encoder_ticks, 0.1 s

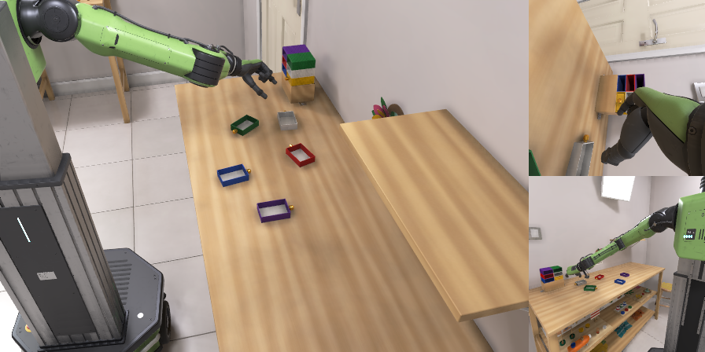R joints -22 68 91 -65 44, 348 -683 99, -31 -69 -66, 87 -48 8, 50, tips 15 3 125, 15 91 125, 6 43 74, -10 40 66. Torso joints 710. Base. Camera -1037 -528 895, 76 -8 -65, -11 -99 -1
1803,2820,3081,1307,2543,50,15,3,125,15,91,125,6,43,74,-10,40,66,710,0,0,2048

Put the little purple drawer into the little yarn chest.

1858,2779,3102,1133,2608,49,14,2,125,15,90,125,6,44,74,-10,40,65,710,0,0,2048
